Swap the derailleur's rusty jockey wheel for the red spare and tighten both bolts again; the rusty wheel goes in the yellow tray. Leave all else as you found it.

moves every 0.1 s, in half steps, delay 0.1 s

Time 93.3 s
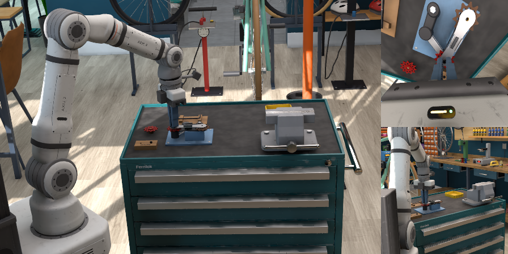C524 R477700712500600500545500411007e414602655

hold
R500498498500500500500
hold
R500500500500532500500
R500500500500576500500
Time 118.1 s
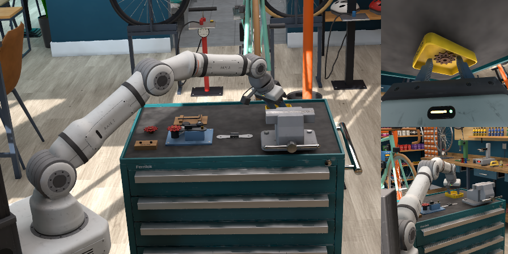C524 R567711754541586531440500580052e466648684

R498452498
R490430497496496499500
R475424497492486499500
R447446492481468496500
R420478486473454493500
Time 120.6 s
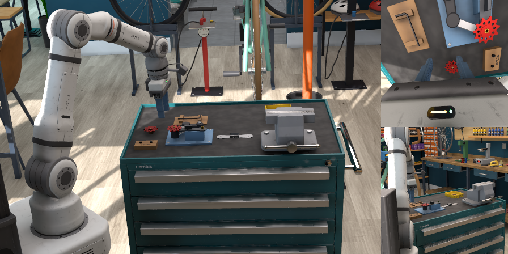C524 R468699736505600504480505402052e413604664

R461536495497474504500
R486530498
R498520498
hold
hold
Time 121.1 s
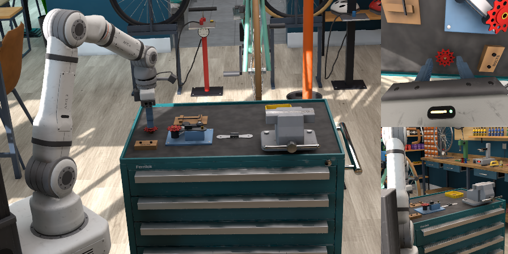C524 R456706734500600500507500400052e412604665

hold
hold
R500516498500500500505
R498530498
R498530498
R500520500
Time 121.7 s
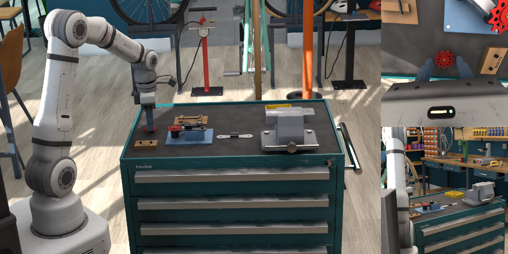C524 R456710734500600500507500400057e412604666

R500512498
hold
hold
hold
R500498500500500500460
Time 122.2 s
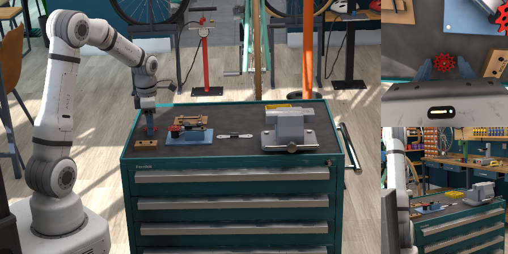C524 R455713733500600500507500400057e413605667

R500498500500500500460
R500500500500500500460
R500500500500500500460
R500500500500500500460
R500500500500500500490
R500500500500500500490
R500500500500500500490
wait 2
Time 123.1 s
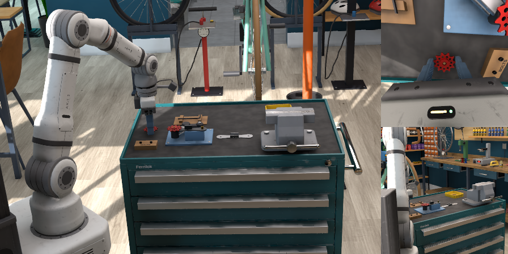C524 R455713734500600500507500400047e413605667

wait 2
R500484500
R500464500
R500440500
R507428495
R532436482
R560454466
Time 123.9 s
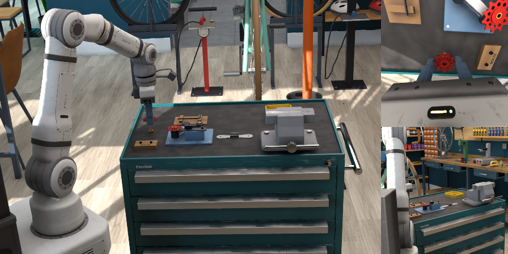C524 R456704734500600500507500400047e410603662

R581476458
R587492453
R589500451
R591500450
R591500450
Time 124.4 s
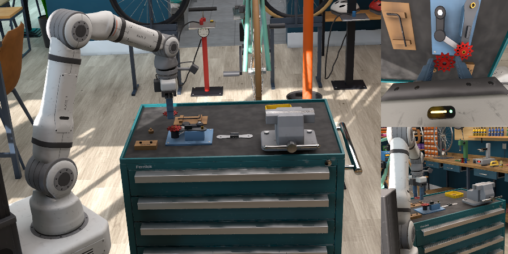C524 R476695723500600501507501400047e416603659

R587500451
R577506456
R562510466
R536518481
R513522492
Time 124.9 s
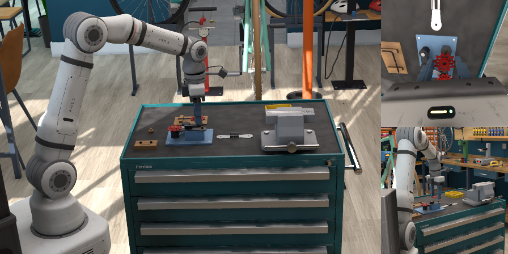C524 R496696712500600501507501400047e426606660

R500516498
R500508500
hold
hold
hold
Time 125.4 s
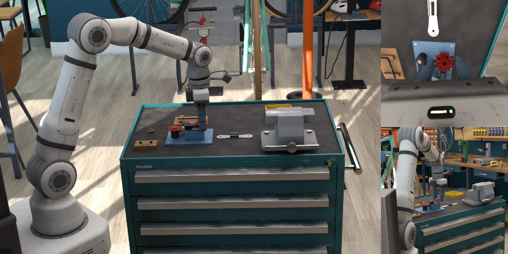C524 R499700710500600500507500400047e428607660

R498510502
R498518502
R500514502
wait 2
R500504500
R500502500
R500502502
hold
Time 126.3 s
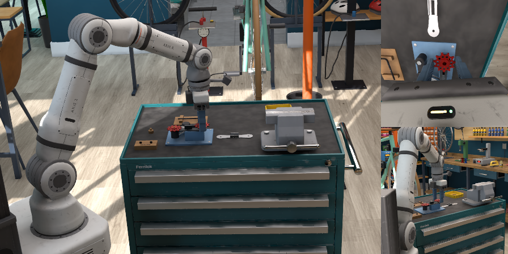C524 R499702710500600500507500400047e429607661

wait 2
R498502500
hold
R498502498
R500502498
hold
R502502498
R502502500
hold
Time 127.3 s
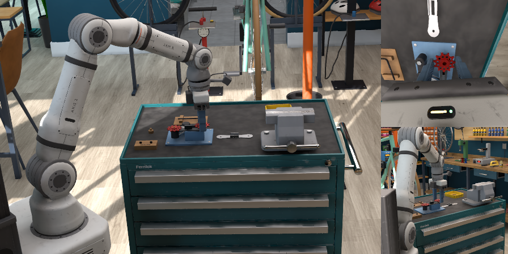C524 R499702710500600501507501400047e429607661

R500502502
hold
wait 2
R498500498
R500502498
hold
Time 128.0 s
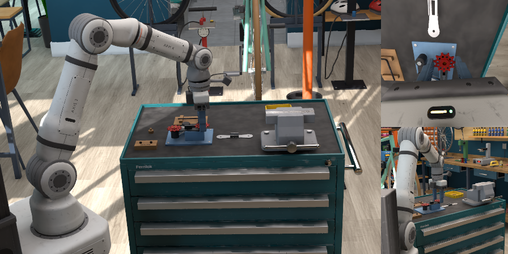C524 R499702711500600500507500400047e429607661

hold
hold
R498506500
R498512500
R500510500
